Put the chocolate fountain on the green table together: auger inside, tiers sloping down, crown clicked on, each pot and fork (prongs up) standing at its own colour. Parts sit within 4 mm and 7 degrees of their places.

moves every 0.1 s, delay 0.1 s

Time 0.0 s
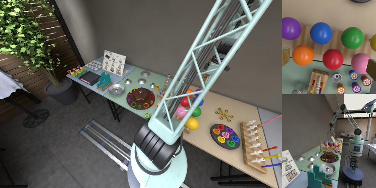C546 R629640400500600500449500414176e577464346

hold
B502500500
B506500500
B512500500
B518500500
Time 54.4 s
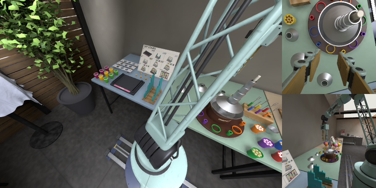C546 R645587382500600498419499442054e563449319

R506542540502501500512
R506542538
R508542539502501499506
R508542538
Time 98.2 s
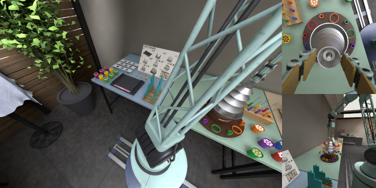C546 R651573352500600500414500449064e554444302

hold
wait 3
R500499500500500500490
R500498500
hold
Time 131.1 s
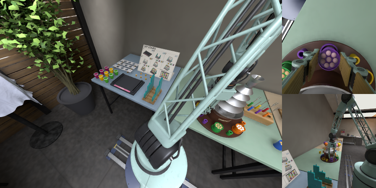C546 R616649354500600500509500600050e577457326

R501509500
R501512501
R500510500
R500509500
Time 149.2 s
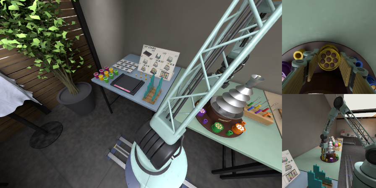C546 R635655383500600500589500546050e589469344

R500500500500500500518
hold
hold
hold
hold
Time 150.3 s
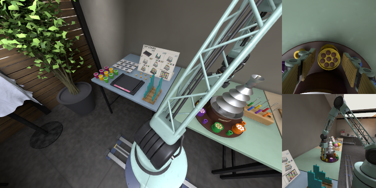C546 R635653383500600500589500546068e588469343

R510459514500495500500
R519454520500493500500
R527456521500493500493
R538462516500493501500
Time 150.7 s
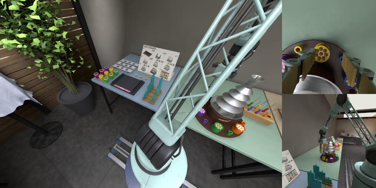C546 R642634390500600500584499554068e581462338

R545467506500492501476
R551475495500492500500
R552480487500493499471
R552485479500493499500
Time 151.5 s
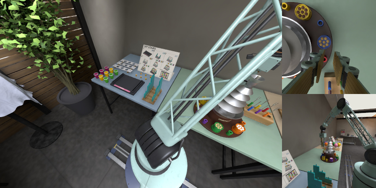C546 R680618379498600501572501569024e595467330

R547496463499494498500
R545498464499494498500
R542500466499493498500
R537506471499494498500
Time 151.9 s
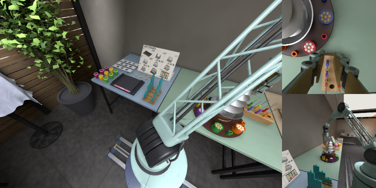C546 R699616365498600501566500575024e606471323

R528509478499495498500
R516512486499496499500
R507511493
R502507499499499498500
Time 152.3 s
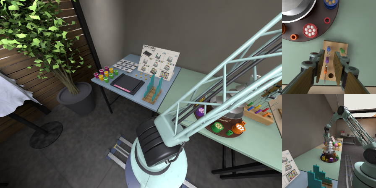C546 R709619356498600501560500580024e614477320

R500503500
hold
hold
R500506500500500500500
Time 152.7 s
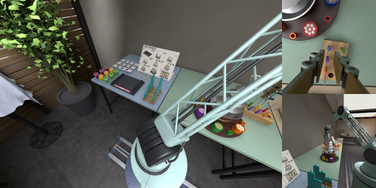C546 R709621356500600500560500580024e614477320

R499514500
R499526500
R499534500
R500539500
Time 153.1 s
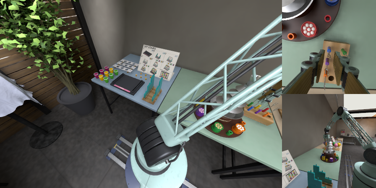C546 R709630356500600500560500580024e618480321

R500539500
R500534500
R500527500
R500518500
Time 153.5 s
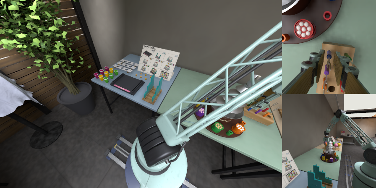C546 R709645356499600500560500580024e624486323

R500511500
hold
R500501500
hold
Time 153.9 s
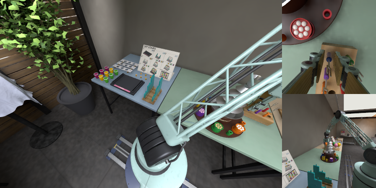C546 R709647356500600500560500580024e625487324

R500500500500500500476
hold
hold
hold
hold
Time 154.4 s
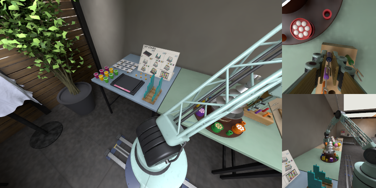C546 R709647356500600500560500580011e625487324

hold
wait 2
R500492500
R500484500
R500474500
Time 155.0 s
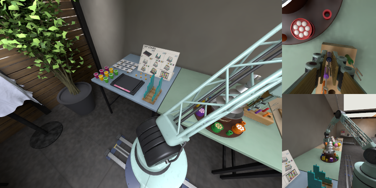C546 R709644356500600500560500580011e623486323

R499470501500501500500
R494467504500505501500
R488468509500510501500
R476472518499514501500
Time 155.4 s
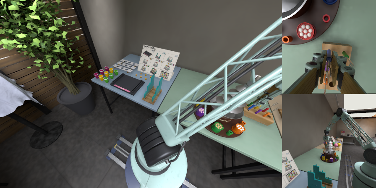C546 R707633357500600501564499577011e619481322

R465478527499515500500
R458485532499515500500
R455490533500514501500
R454495533501514502500
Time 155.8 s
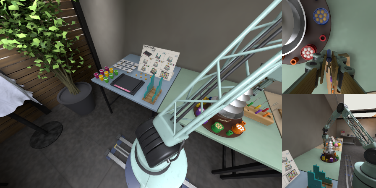C546 R693625368501600499579499561011e607473326

R453498533501513502500
R452501531501513502500
R451504528501513501500
R451510523501513501500
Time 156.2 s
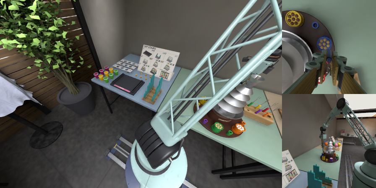C546 R673624381501600499589499545011e595467331

R454515519501513502500
R463520513501512502500
R474522508501510502500
R486519504501507502500
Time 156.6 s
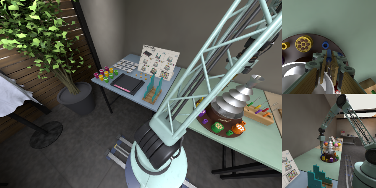C546 R655632389501600500596499526011e587465337

R495513502501504502500
R499507500
hold
hold
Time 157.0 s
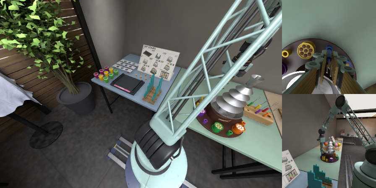C546 R653635389499600501597501523011e588466338

hold
R500504500
R500509500
R501512500
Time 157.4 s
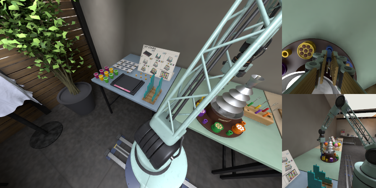C546 R653636389499600501597500523011e589467339

R501511500
R500514500
R500518500
R500517500500500499500
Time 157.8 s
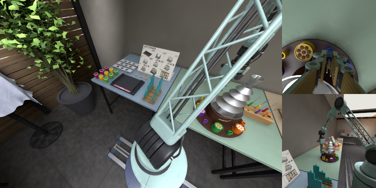C546 R653642389499600500597500523011e591469341

R500511500
hold
R500502500
hold
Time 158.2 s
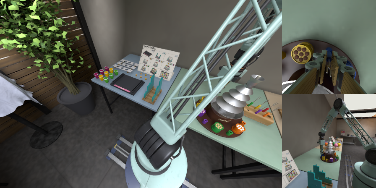C546 R653646389500600500597500523011e593471343

hold
R500500500500500500525
hold
hold
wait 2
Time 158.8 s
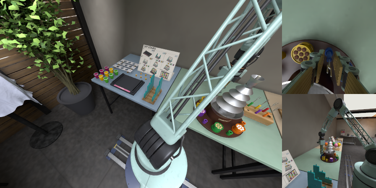C546 R653646389500600500597500523037e593471343

hold
hold
hold
hold
R500493500
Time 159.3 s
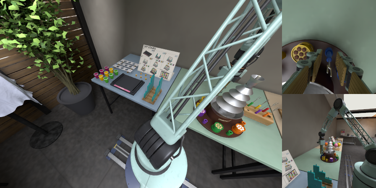C546 R653646389500600500597500523036e593471343

R500483500
R500468499500498500500
R501457498500496500500
R502449495500494500500
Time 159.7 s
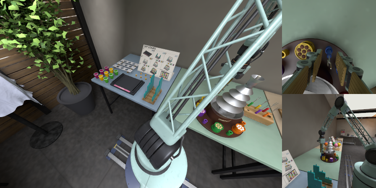C546 R653634389500600501597499526036e587466338

R506449493499492501500
R513455490499491501500
R523463490499491501497
R535472488499490501500
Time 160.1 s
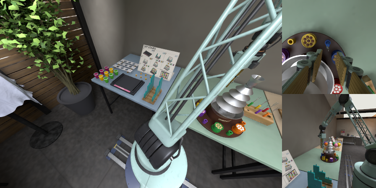C546 R659615385500600501593499537036e582460330

R545481488499490501493
R551489486500490500500
R553493484500490499496
R553498482500489499500
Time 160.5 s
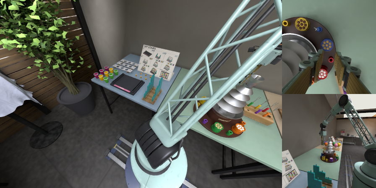C546 R678608380499600501586500550025e591464327

R553501481499489499500
R552504480499490499500
R552506480500490498500
R552509478500489498500
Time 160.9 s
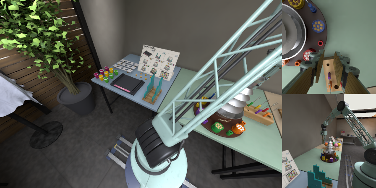C546 R697609373498600500579501562025e602470326

R550511478500489498500
R548514479500490498500
R544515480500490498500
R535517483500491498500
